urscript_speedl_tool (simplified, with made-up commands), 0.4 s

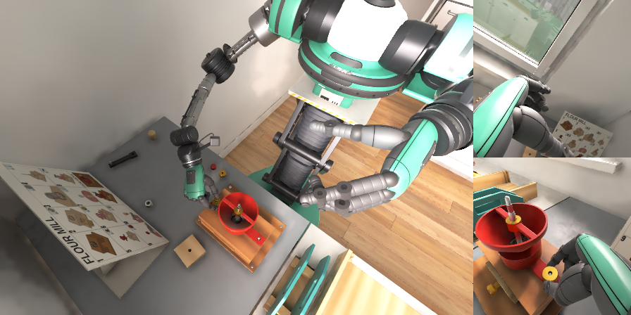R -31 668 295, 54 83 -13, -23 0 -97, 9, tips 12 31 123, 17 65 126, 6 45 63, -10 41 57, -22 41 51. L 112 240 165, -90 35 25, 25 -4 97, 85, tips 15 12 123, 18 -105 124, 4 -71 118, -13 -79 121, -27 -91 108. Base. Camera 775, 4 82 57, 100 -5 0

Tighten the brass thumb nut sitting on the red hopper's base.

right: speedl(in_tool([0.000, -0.001, -0.001, 0.00, 0.00, 0.00]), a=5)
right: rq_move(255)
right: set_thumb([0.002, 0.001, -0.002])
right: set_index([0.000, 0.000, 0.000])
right: set_middle([0.000, 0.000, 0.000])
right: set_ring([-0.001, 0.003, -0.003])
right: set_little([-0.001, 0.002, -0.002])
left: speedl(in_tool([0.000, 0.000, 0.000, 0.00, 0.00, 0.00]), a=5)
left: rq_move(64)
left: set_thumb([0.000, 0.000, 0.000])
left: set_index([-0.002, 0.000, 0.000])
left: set_middle([0.005, 0.024, -0.065])
left: set_ring([0.004, 0.041, -0.096])
left: set_little([0.009, 0.073, -0.108])
set_base([0.000, 0.000, 0.000])
